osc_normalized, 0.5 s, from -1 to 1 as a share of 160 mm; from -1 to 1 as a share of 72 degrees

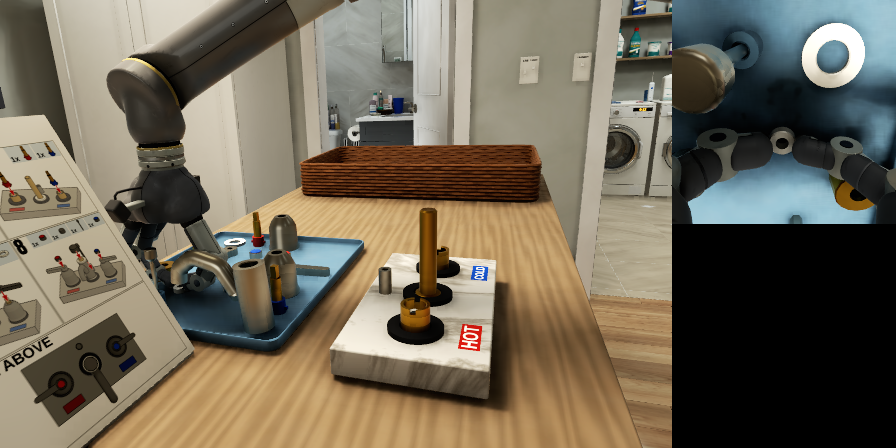R 816 72 852, 2 0 -100, 100 5 2, 13, tips 0 -20 158, 30 119 162, 0 16 160, -30 122 159. Base. Camera 327 537 1117, 43 -86 -28, -90 -43 -5

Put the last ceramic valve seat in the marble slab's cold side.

[0.002, -0.001, 0.035, 0.000, 0.000, 0.000, 1.00, 0.000, 0.008, -0.001, 0.000, -0.012, 0.014, 0.000, -0.010, -0.005, 0.000, -0.028, 0.016, 0.000, 0.000, 0.000]
